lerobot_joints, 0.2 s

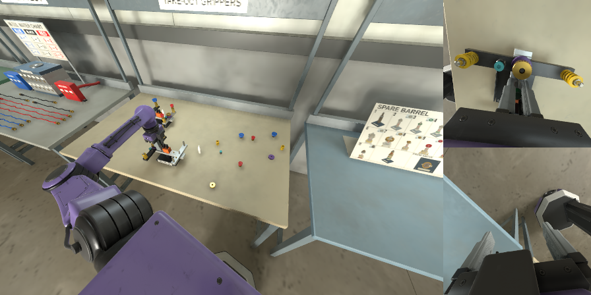R joints 145 106 53 126 32 143 -108, 351 -430 222, 0 0 -100, -97 25 0, 94. L joints 150 111 35 91 -71 -113 -48, 369 614 78, 0 0 -100, 96 27 0, 13. Torso joints 735. Base. Head 34 48. Camera 115 44 668, 55 37 -75, 56 -83 0
{"right_j1.pos": 144.6, "right_j2.pos": 105.9, "right_j3.pos": 52.7, "right_j4.pos": 125.7, "right_j5.pos": 32.2, "right_j6.pos": 143.0, "right_j7.pos": -107.8, "right_grip.pos": 100, "left_j1.pos": 149.5, "left_j2.pos": 111.4, "left_j3.pos": 34.8, "left_j4.pos": 91.0, "left_j5.pos": -71.0, "left_j6.pos": -113.5, "left_j7.pos": -47.9, "left_grip.pos": 14, "t1.pos": 734.5, "forward.pos": 0.0, "left.pos": 0.0, "turn_left.pos": 0.0, "pan.pos": 34.2, "tilt.pos": 48.4}

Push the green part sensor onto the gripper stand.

{"right_j1.pos": 144.5, "right_j2.pos": 105.9, "right_j3.pos": 52.8, "right_j4.pos": 125.7, "right_j5.pos": 32.2, "right_j6.pos": 143.0, "right_j7.pos": -107.9, "right_grip.pos": 100, "left_j1.pos": 149.5, "left_j2.pos": 111.5, "left_j3.pos": 34.3, "left_j4.pos": 91.0, "left_j5.pos": -71.4, "left_j6.pos": -112.9, "left_j7.pos": -48.2, "left_grip.pos": 0, "t1.pos": 734.5, "forward.pos": -0.1, "left.pos": 0.0, "turn_left.pos": 0.0, "pan.pos": 34.2, "tilt.pos": 48.4}
